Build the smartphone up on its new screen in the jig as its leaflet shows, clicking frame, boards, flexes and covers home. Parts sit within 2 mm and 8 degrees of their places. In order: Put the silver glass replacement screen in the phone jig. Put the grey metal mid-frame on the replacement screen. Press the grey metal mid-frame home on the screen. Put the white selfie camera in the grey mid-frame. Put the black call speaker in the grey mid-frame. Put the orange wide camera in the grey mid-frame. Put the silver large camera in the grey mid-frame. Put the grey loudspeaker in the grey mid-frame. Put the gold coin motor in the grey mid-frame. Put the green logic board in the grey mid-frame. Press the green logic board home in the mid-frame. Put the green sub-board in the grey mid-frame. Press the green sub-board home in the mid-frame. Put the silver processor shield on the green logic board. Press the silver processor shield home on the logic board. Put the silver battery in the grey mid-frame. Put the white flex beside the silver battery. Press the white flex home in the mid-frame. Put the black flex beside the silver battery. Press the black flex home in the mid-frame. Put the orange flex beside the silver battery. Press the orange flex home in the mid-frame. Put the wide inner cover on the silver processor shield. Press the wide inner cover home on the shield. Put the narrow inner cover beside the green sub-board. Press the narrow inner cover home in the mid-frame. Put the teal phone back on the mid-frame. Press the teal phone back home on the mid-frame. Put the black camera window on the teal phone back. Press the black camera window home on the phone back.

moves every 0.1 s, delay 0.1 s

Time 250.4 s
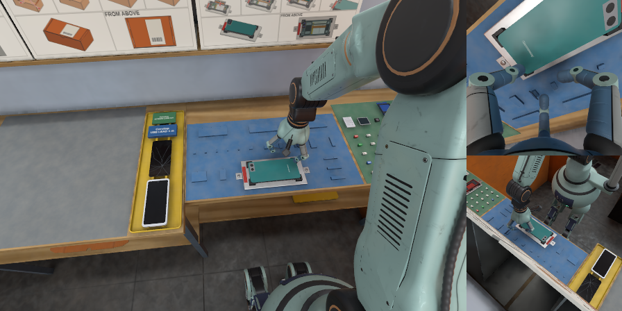C557 R546653353500600499440500580051t500460643i525514633m473515634e549523297

R506500507t500509494m503498500
R507500507t500507498m502499500
R507500506t500505500
R507500506t500496503i496498498m504498498
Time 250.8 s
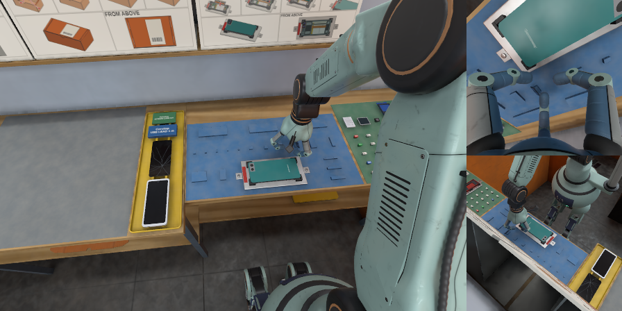C557 R548653356500600499440501580035t500472633i521512633m478513633e550524299

R506500507t500503498i487493492m513493492
R506500507500501500500t500503499i501500500m499500500
R507500506i504502502m497502502
R507500506t500501500i507504504m493504504
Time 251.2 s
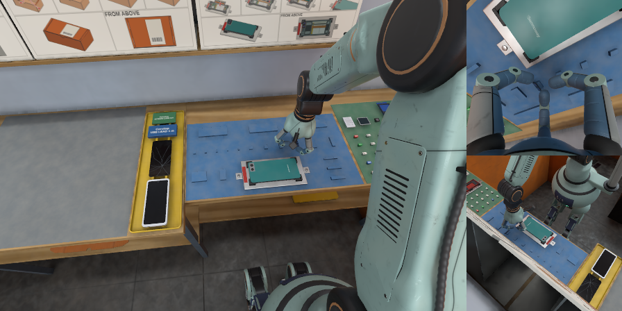C557 R551653358500600499440501580022t500475633i514508629m486508629e552525300

R506500506
R506500507
R507500507
R507500506
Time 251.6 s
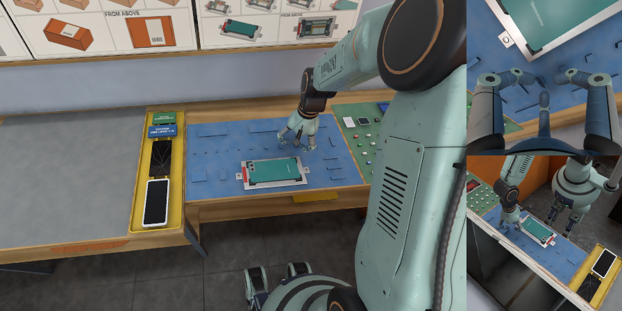C557 R554653361500600499440501580031t500476633i520512632m479512633e553526302

R506500506
R506500506
R507500506
R507500507
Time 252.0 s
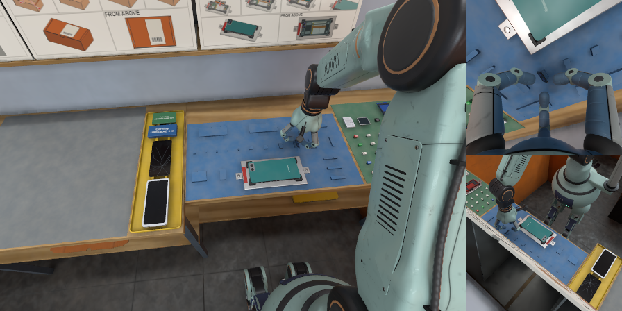C557 R557653364500600499440501580032t500476633i520512632m479512633e554527303

R507500507
R506500506500501500500
R505501505
R505503505
